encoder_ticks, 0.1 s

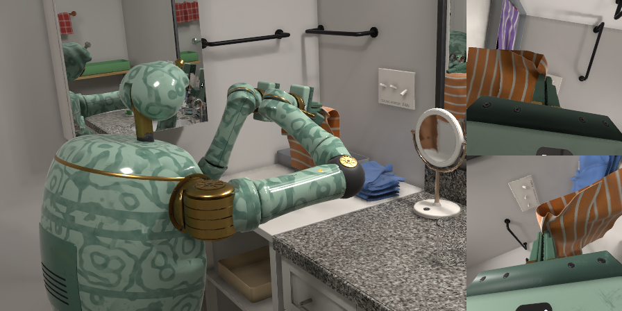R joints 102 19 -65 102 51 -94 5, 668 -17 1166, 95 21 -22, -24 5 -97, 2. L joints 73 -5 -21 101 16 -109 -37, 695 129 1158, 96 14 -24, 24 -3 97, 2. Torso joints 215. Base. Camera -528 -1093 1508, 61 74 -28, 76 -65 -7
3206,2264,1306,3211,2630,981,2110,2,2883,1986,1807,3192,2234,811,1629,2,215,0,0,2048

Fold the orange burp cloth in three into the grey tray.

3222,2263,1316,3212,2645,967,2108,0,2902,1979,1812,3193,2239,795,1630,0,205,0,0,2048
